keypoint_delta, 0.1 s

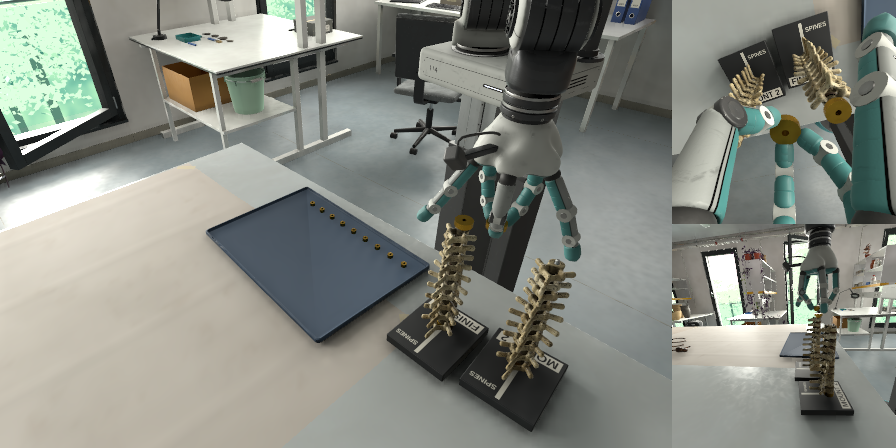R 212 342 475, -1 100 0, 45 0 89, 21, tips 0 -19 146, 95 -31 143, 12 16 146, -10 14 145, -91 -29 144. Base. Camera 626, -1 59 81, 100 2 0

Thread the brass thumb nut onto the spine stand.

R544503485510500512492500487t500512494i505499497m494490494r505491495l500500500 B500500500
